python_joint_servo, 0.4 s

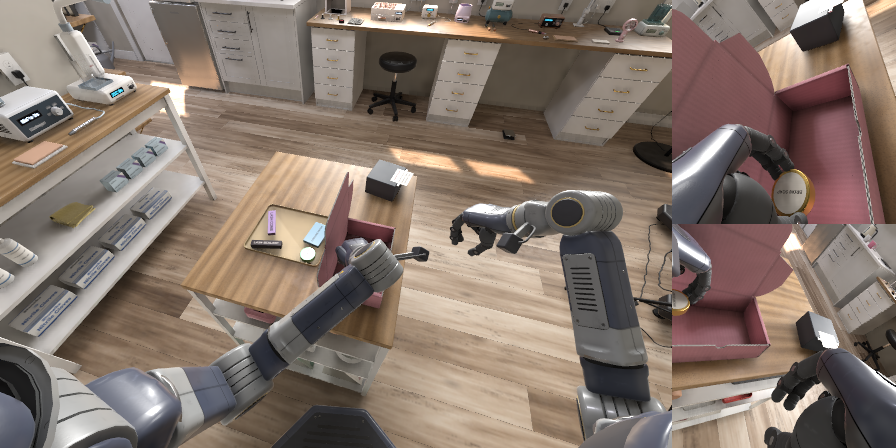R joints 61 42 -54 100 55 -87 -23, 492 -264 1003, 0 0 -100, 82 57 0, 24, tips 15 27 124, 24 66 126, 6 67 125, -10 40 66, -21 39 60. L joints -23 25 -27 88 -22 -94 61, 466 -28 908, -1 1 -100, -96 -28 0, 40, tips 15 -18 125, 24 -74 126, 7 -73 125, -10 -43 56, -22 -42 51. Torso joints 653. Base. Head 4 50. Camera 110 4 1510, 64 5 -77, 7 -100 0
right.servo_j([1.060, 0.736, -0.942, 1.744, 0.964, -1.523, -0.407])
right.gripper.move(0.024)
right.move_thumb(0.015, 0.027, 0.124)
right.move_index(0.024, 0.066, 0.126)
right.move_middle(0.006, 0.067, 0.125)
right.move_ring(-0.010, 0.040, 0.066)
right.move_little(-0.021, 0.039, 0.060)
left.servo_j([-0.405, 0.443, -0.473, 1.530, -0.387, -1.646, 1.066])
left.gripper.move(0.040)
left.move_thumb(0.015, -0.018, 0.125)
left.move_index(0.024, -0.074, 0.126)
left.move_middle(0.007, -0.073, 0.125)
left.move_ring(-0.010, -0.043, 0.056)
left.move_little(-0.022, -0.042, 0.051)
torso.move(0.653)
base.move(0.000, 0.000, 0.000)
head.move(0.070, 0.871)

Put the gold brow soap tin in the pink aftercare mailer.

right.servo_j([1.060, 0.736, -0.941, 1.747, 0.964, -1.525, -0.405])
right.move_ring(-0.010, 0.040, 0.065)
left.servo_j([-0.459, 0.743, -0.391, 1.046, -0.354, -1.529, 1.228])
left.gripper.move(0.025)
left.move_thumb(0.016, -0.034, 0.122)
left.move_index(0.022, -0.065, 0.124)
left.move_middle(0.007, -0.066, 0.123)
left.move_little(-0.021, -0.042, 0.051)
head.move(0.068, 0.872)
